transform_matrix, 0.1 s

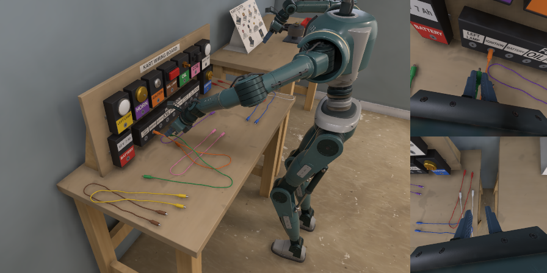R 436 -366 278, 49 13 -86, 25 -97 0, 28. L 566 433 101, 67 6 -74, 7 -100 -2, 11. Base. Camera -91 1324 882, 38 -71 -59, -88 -47 -1
right matrix: 0.837 0.245 0.489 0.436 0.210 -0.969 0.127 -0.366 0.505 -0.003 -0.863 0.278; gripper: 0.028
left matrix: 0.742 0.075 0.666 0.566 0.043 -0.997 0.063 0.433 0.669 -0.018 -0.743 0.101; gripper: 0.011
base: 0.000 0.000 0.000

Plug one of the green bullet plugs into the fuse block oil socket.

left matrix: 0.745 0.040 0.666 0.568 0.023 -0.999 0.034 0.376 0.667 -0.010 -0.745 0.096; gripper: 0.000
